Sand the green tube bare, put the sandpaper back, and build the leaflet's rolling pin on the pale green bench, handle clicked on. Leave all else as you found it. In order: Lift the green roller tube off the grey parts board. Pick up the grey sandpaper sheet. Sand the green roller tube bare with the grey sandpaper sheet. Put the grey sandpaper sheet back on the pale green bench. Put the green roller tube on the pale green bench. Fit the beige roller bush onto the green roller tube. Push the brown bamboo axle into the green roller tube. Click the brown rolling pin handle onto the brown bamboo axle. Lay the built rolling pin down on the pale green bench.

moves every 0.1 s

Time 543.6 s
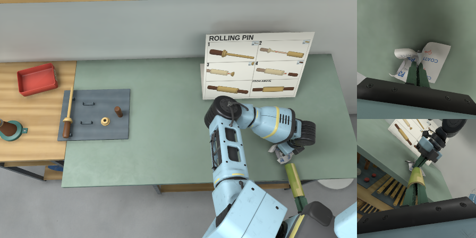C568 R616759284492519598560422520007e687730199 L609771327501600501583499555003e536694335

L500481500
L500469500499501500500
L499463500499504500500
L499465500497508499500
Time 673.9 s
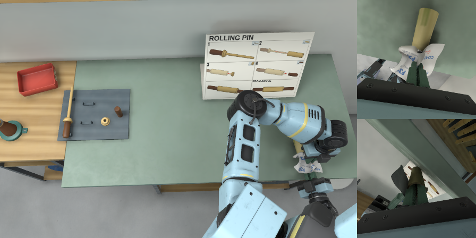C568 R629762312493518598442579481007e654749185 L627757314502598481600500507003e553686336

R501499503498500503500 L496514546e495500501
R500500501498500503500 L496515551
R500500500499501503500 L496515550
R500500500499501502500 L496514543
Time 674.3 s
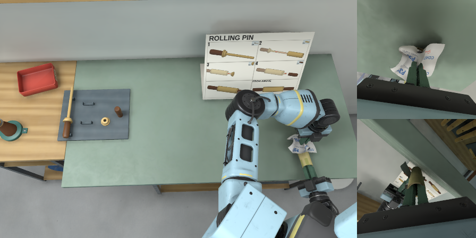C568 R630762313493519598439577481007e654749185 L626760334502598481600500507003e552686336

R501500500499500502500 L498507508
R501501500500500503500 L501500472
R501501500500500503500 L503497452
R500500500499500503500 L503496448e504498500
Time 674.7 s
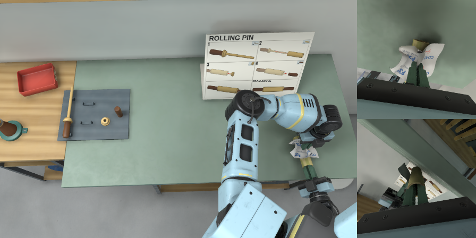C568 R630762313493519598436574481007e654749185 L626759327502598482600499508003e551686336

R501500501499501503500 L502496448e507498499
R501500502499501503500 L502497454
R501500502499501503500 L500503488
R501500502499500503500 L498510524
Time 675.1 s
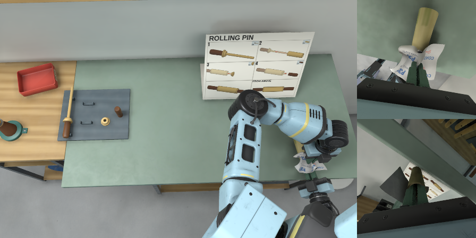C568 R630762313493518598432571482007e653750184 L628757314502598482600499507003e554685336

R501499503498500502500 L496514546
R501499501498501502500 L495514550
R501500500499501503500 L495515550
R501500500499501503500 L496514542
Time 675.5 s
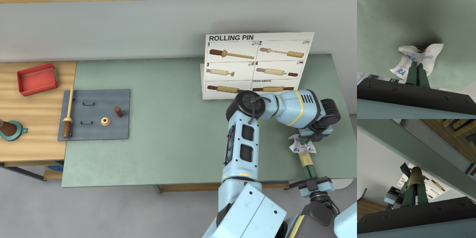C568 R630762313492519598429568481007e653749185 L627760334502598481600500507003e552686336

R501500500499501503500 L498507509e502500500
R501501500500501503500 L500500472e499497501
R501501500500501503500 L502497452e500498501
R501500500500501503500 L502496447
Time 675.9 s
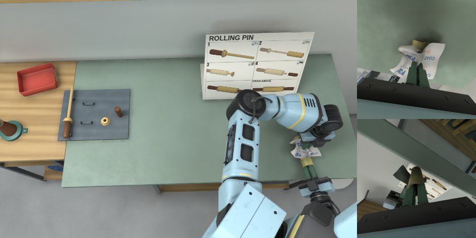C568 R630762313493519598426565482007e653749185 L627759324502598482600499508003e552685336

R501500501499501503500 L502496447
R501500502499500503500 L502497454
R501500502498500503500 L500503488
R500500502498501503500 L498510525
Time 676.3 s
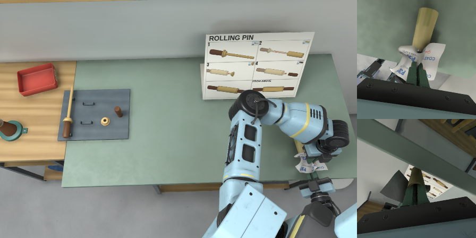C568 R631762313492518598423562482007e653750184 L628757314502598482600499507003e554685336

R500500502498501502500 L496514546
R500500501498501502500 L496515550
R501500501498501503500 L496515550e501502499
R501500501499501503500 L496514542
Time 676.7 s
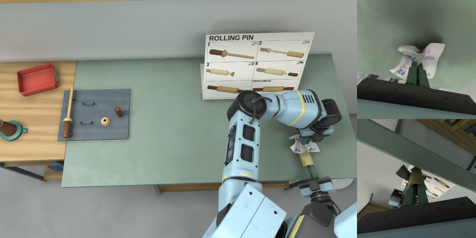C568 R631762313493519598421558483007e652750184 L627760334502598481600500507003e553686336

R501501501499500503500 L498507510
R501501500499500503500 L500500472
R500501500500501503500 L502497452
R500501501499501503500 L502496448
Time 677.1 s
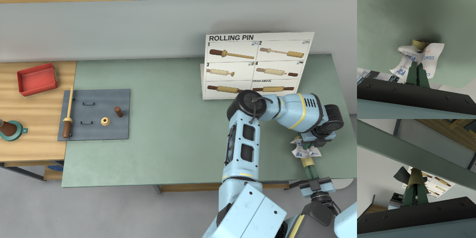C568 R631762313492518598418555484007e652750184 L628759324502598482600499508003e553686336

R500500501499501503500 L502496447e507499499
R501500501499501503500 L502497454e509498498
R501500502498501503500 L500503488
R501499502498500502500 L497510525
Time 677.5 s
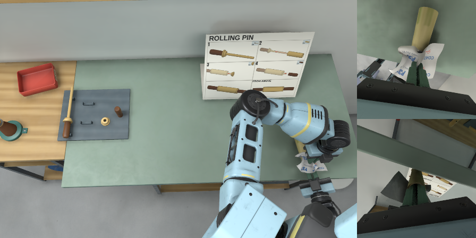C568 R631762313493518598416551484007e650750184 L629756314502598482600499507003e555685335

R501500502498500502500 L495514546
R500500501498501503500 L495515550
R501500501499501503500 L496515550
R501500500499501503500 L496514542
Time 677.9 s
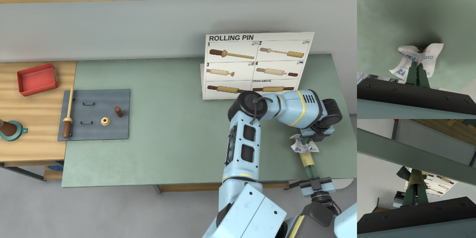C568 R631762313493518598413548484007e651750184 L628760335502598481600500507003e554686335

R501500500499500503500 L498507508
R501501500499501503500 L500501473e498498501
R500501500500501503500 L502497452e500496501
R500501501499501503500 L502497450
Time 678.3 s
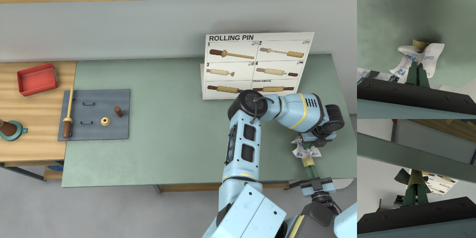C568 R632762313492518598411544485007e650750184 L628758324502598482600500508003e554685336

L501500468
R500500502 L500503486
R500500502499500500500
hold
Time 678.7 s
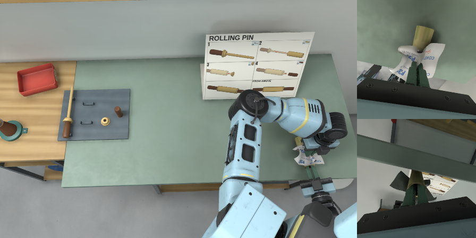C568 R632762313492518598411543485007e650750183 L629758319502598482600500508003e554685336

hold
hold
hold
R500500502498501501500 L502501477
R500500502498501503500 L503498464
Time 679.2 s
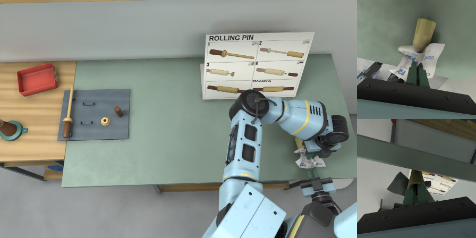C568 R632762313493518598410542485007e650750183 L629756314502598482600500507003e555685335

R501500502499501504500 L501503488
R501500502498501504500 L498510525
R500499502498501504500 L496514547
R500500501498501503500 L496515551
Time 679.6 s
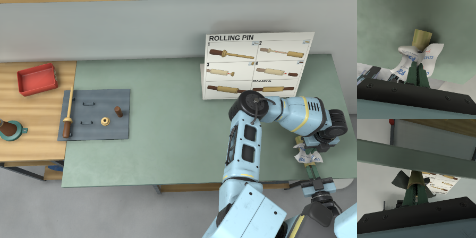C568 R632762313493518598408537486007e650750184 L629758324502598481600500507003e554686335

R501500501499501503500 L496515550e501503500
R501500500499501504500 L496514543e504502499
R501500500499500504500 L499508509
R501501500499500504500 L501501473
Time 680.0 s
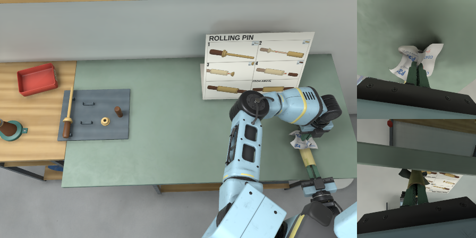C568 R633761313492519598406532486007e650750184 L629760335502598481600500508003e555686335

R500501500499501504500 L502497451
R500501501499501504500 L502496447
R500501501499501503500 L503496447
R500501501499501503500 L503497454
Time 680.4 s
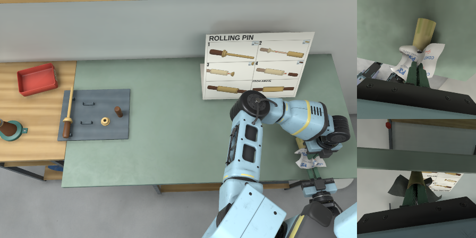C568 R633762313493518598404527488007e649750183 L630756314502598482600500508003e555685335

R500500502498501504500 L501503488e504500500
R500500502498500504500 L499510525e498500501
R500500502498500503500 L497514546
R500500501498501503500 L496515550
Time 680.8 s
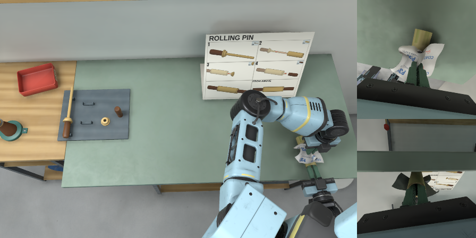C568 R633762313492518598403522488007e649750183 L630758322502598481600500507003e555685335

R500500501498501504500 L496515550
R500500500499500504500 L497514544
R500500500499500503500 L499507509
R500500500499500503500 L501501473
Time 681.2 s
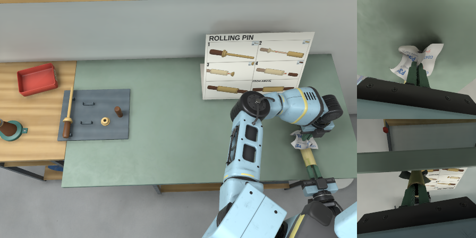C568 R633762313493519598402516490010e648750183 L629760335502598481600500508003e556686335

R500501500500501504500 L502497452e500497500
R501501501500501504500 L503496447e503497500
R501500501499500504500 L503495447e507499499
R501500502499500503500 L502497454
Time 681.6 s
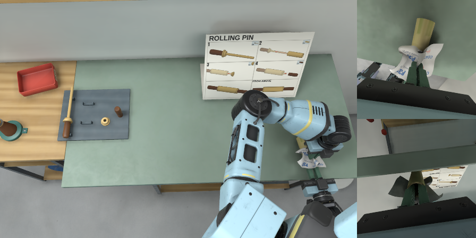C568 R633762313492518598401510491011e648751183 L631757314502598482600499508004e556685335

R501500502499501503500 L500503488
R501500502499501503500 L498509525
R501499502498500504500 L496513546
R501499501498500504500 L496514550
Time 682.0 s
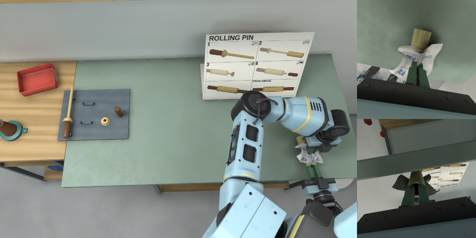C568 R634762313492519598400505491011e648751183 L631758324502598481600499507003e556685335

R501500500499501503500 L496515550
R501500500500501503500 L496513543
R501500500500501503500 L498507509e502500500
R502500500500501504500 L501500473e499496501
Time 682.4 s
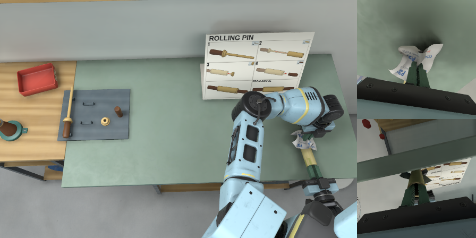C568 R634762313492519598400500492011e647751183 L630760335502598481600500508003e557686335

R502500500500501504500 L502496452
R501500500500501504500 L502495447
R501500501499501504500 L503495447
R501500502499501504500 L503497454
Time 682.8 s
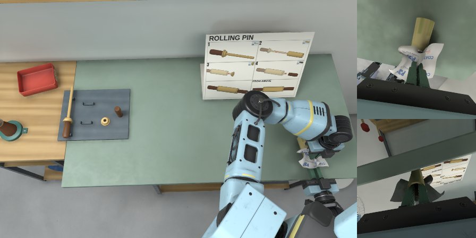C568 R634762313492519598400494493011e647751183 L632756314502598482600499507003e557685335

R501500502499501503500 L500503489
R501500502499501503500 L497510526
R501499502498501504500 L496513546
R501499501498501504500 L496514549e498502500
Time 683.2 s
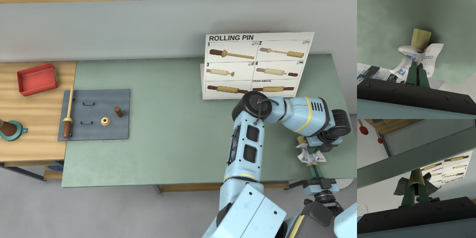C568 R634762313492519598401489494011e647751183 L632758324502598481600500507003e557686335

R501500500499501504500 L496515550e502502499
R501500500500501504500 L496514543
R501500500499501503500 L498508510
R501500500499501503500 L501501472
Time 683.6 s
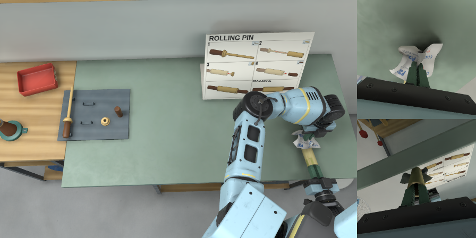C568 R635761313492520598401484495011e647751183 L631760335502598481600500508003e558686335

R501501500500501504500 L503497451
R501501500500501504500 L502497451
L501500468
L499503487
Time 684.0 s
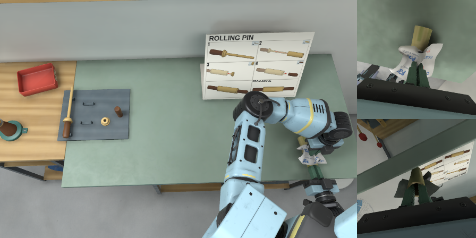C568 R635762313492518598402479496011e646751183 L633757320502598482600499508003e557685335

hold
L499505497
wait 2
R501500502499501501500 L501501477e504499499
R501500502499501502500 L501498464e507498499
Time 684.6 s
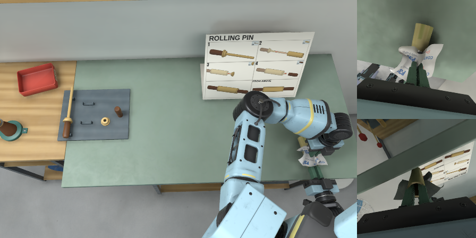C568 R635762313492518598402479496008e646751182 L633757317502598482600500508003e558685335

R501499502499501503500 L500503489
R501499502499501503500 L499509527
R500499502499501503500 L497513547
R500499501499500503500 L496514551
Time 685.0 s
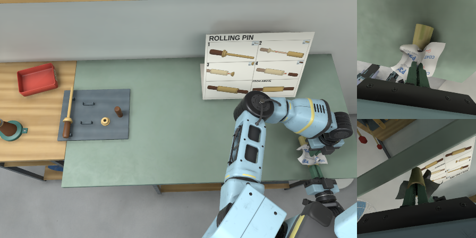C568 R636762313493519598403474498007e645751183 L633758322502598481600500507003e558685335

R500499500499500503500 L496515550
R500500500499500503500 L497514543
R500500500500501503500 L499507509e502501499
R500500500500501503500 L501500472e498497501
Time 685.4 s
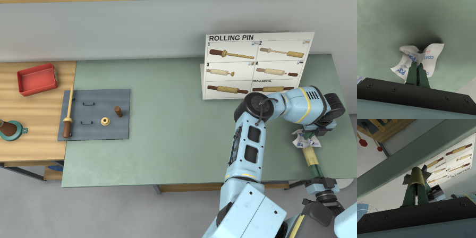C568 R636762313493520598405470499007e645751183 L632761337502598481600500508003e558686334

R500500500500500504500 L503496451e498497501
R500500500500500504500 L502495447e502499500
R501500501500500503500 L503495446e505500499
R501500502500500503500 L502496454e507500498
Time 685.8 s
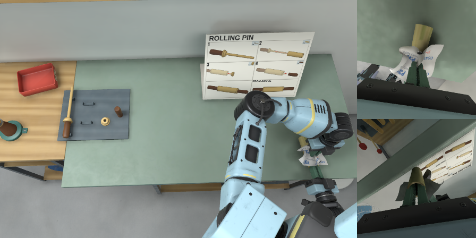C568 R636762313493519598407464500007e644751182 L633757317502598482600499508004e559685335

R501500502499500503500 L500502489
R502499502499501503500 L497509526
R502500502499501503500 L496513547
R502500501499501503500 L495514550
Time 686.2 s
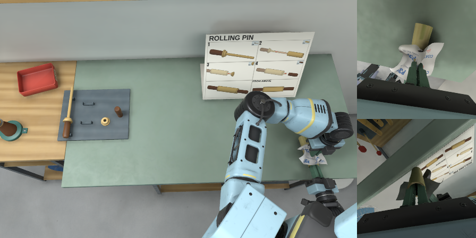C568 R636762313492519598408461500007e644751183 L634758319502598481600499507004e558685335

R502500500499501503500 L495515551
R501500500500501503500 L496513543
R501500500500501503500 L498507509
R501500500500501503500 L501500472e498497502
